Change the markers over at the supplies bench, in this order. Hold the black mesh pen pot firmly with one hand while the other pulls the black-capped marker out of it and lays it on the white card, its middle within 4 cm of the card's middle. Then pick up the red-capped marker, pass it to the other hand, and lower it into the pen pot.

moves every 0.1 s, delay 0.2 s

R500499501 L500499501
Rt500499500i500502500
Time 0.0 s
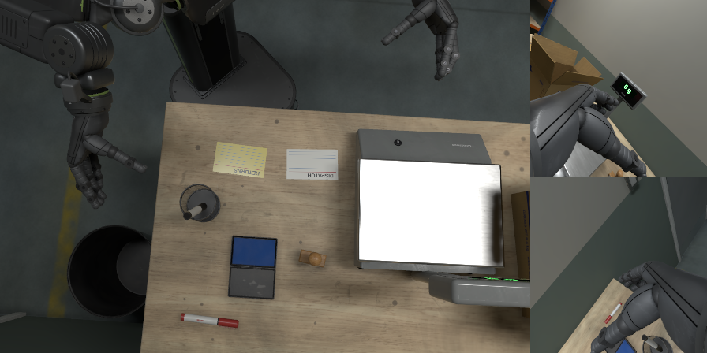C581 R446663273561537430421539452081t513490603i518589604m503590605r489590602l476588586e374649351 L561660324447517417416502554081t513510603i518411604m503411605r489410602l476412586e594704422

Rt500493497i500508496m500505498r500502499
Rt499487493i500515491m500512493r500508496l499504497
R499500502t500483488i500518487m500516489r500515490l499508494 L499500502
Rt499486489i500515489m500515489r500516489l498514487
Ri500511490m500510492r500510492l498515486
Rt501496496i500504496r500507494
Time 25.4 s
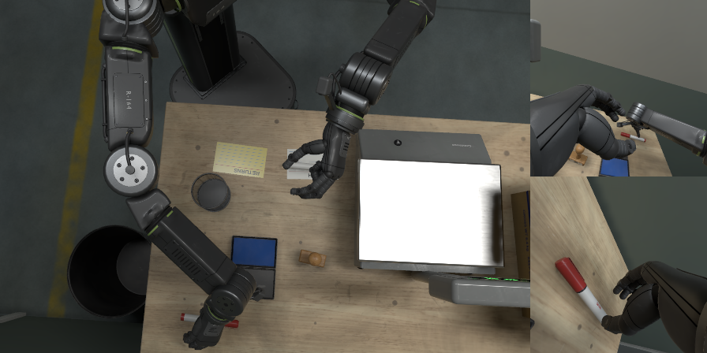C581 R467753207454588506487500401034t513516604i517562605m503563605r490563602l477565592e442695284 L514684279421550465467513593036t512485604i520437605m506437605r491466556l482467550e575694379

R500518501
R499514502
R500508502
R500504502
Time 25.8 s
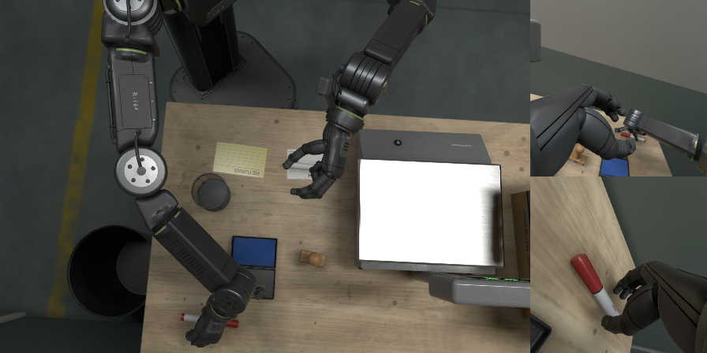C581 R467759206453588505487499401034t513516604i517562605m503563605r490563602l477565592e444699285 L515684279421550465467513593036t512485604i520437605m506437605r491466556l482467550e575694379

R500501502
hold
hold
Rt500503500i501498500m500498500r500497500l500497500
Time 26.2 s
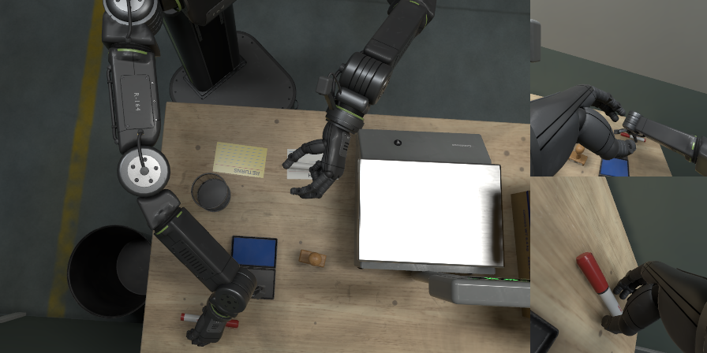C581 R467760206453588505487499401034t513516604i517563605m503563605r490563602l477565592e445699285 L514684279421550465467513593036t512485604i520437605m506437605r491466556l482467550e575694379

Rt500505500i501496500m500496500r500495500l500495500
Rm500496500r500495500l500495500
Rt500504500i500495500m500496500r500495500l500495500
Rt500504500m500496500r500495500l500495500
Ri500495500m500496500r500495500l500495500
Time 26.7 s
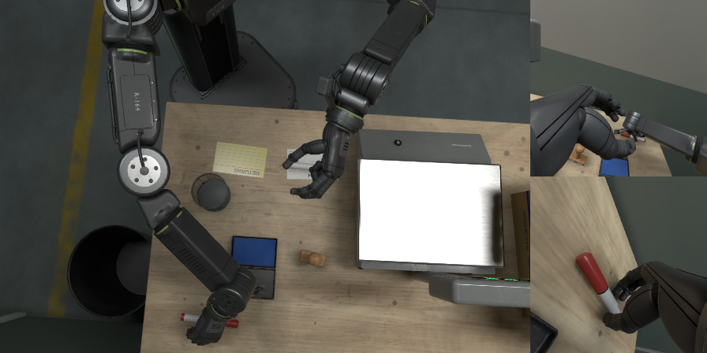C581 R467760206453588505487499401027t513521604i517561605m503558605r490558602l477559592e445699285 L514684279421550465467513593036t512485604i520437605m506437605r491466556l482467550e575694378

Rt500504500i501494500m500496500r500495500l500495500
Rt500504500m500496500r500495500l500495500
Ri501493499m500496500r500495500l500495500
Rt500504500i500493499m500496500r500496500
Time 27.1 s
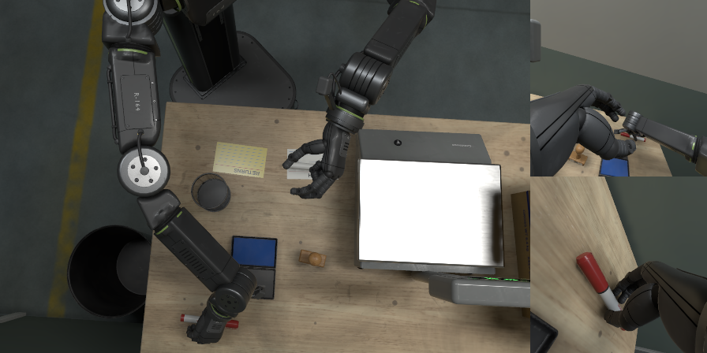C581 R467760206453588505487499401017t513526604i517558606m503553605r490551602l477552592e445699285 L514684279421550465467513593036t512485604i520437605m506437605r491466556l482467550e575694378

Rt500499500i500493499m500501500
Ri500495500m500501500
Ri500495500
Rt500506499i500498499m500498500l500499500
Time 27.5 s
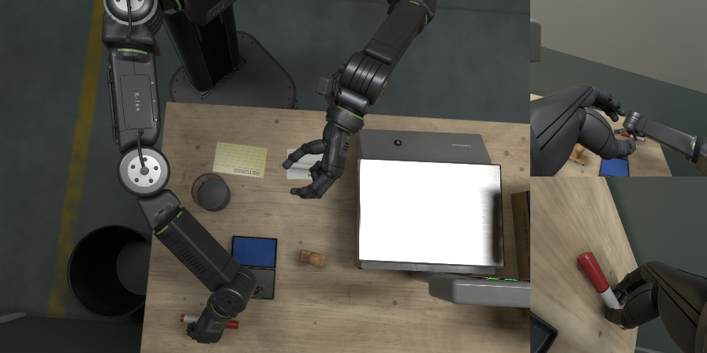C581 R467760206453588505487499401016t513525605i517553606m503553605r490548602l477550592e445699285 L515684279421550465467513593036t512485604i520437605m506437605r491466556l482467550e575694378

Rt501512497i500496498m500497499
Rt501515495i500494497m500496498
Rt501513496i500492497m500496498
hold
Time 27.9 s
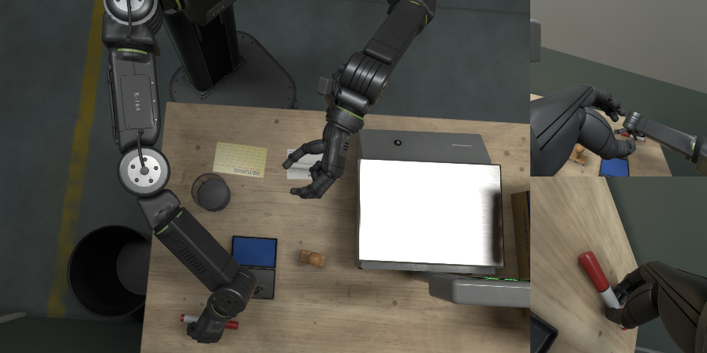C581 R467760206453588505487499401012t513528604i517553605m503552605r490547602l477549592e445699285 L514684279421550465467513593036t512485604i520437605m506437605r491466556l482467550e575694378

Rt501511497i500492498m501495499
hold
hold
hold
R500498502
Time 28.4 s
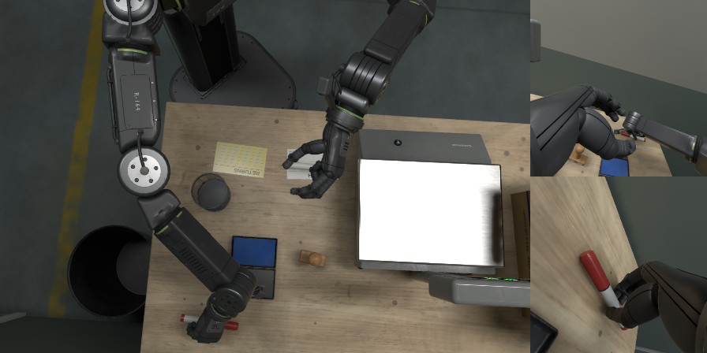C581 R467760206453588505487499401012t513528604i517553605m504552605r490547602l477549592e445699285 L514684279421550465467513593036t512485604i520437605m506437605r491466556l482467550e575694378

R500494502
R500486503
R500477504500499498500t500507497i500494498m500496498
R502469509500498496500e483479497
R504465513501497492500e476472498
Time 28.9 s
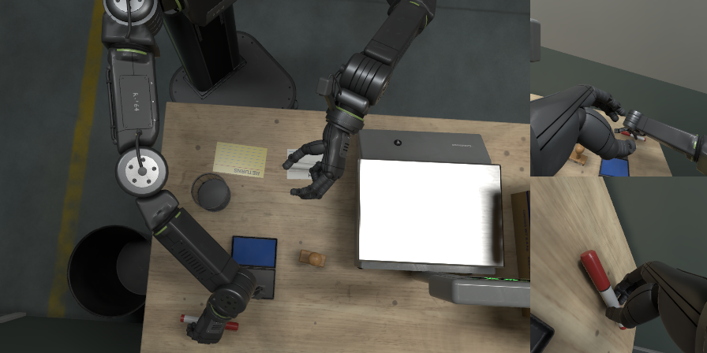C581 R467757207453588505487499401012t513528604i518553605m504552605r490547602l477549592e443697285 L515684279421550465467513593036t512485604i520437605m506437605r491466556l482467550e575694379

R507467521502495488500t501509498i500495499m500497499e467471499
R509470526503493483500t501510498e460476503
R511473531503492480500t501512497i499494498
R513474534503491478500t501513496i499493497m500496498
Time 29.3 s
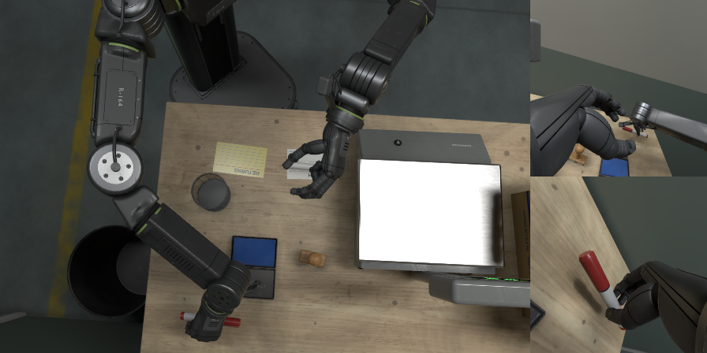C581 R470747212464593504493502400012t513527604i518552605m504552605r490547602l477549592e432688284 L515684279421550465467513593036t512485604i520437605m506437605r491466556l482467550e575694379

R514476535503491478500t501512496
R514476535504491477500
R514477534504491477500
R514477534504491477500
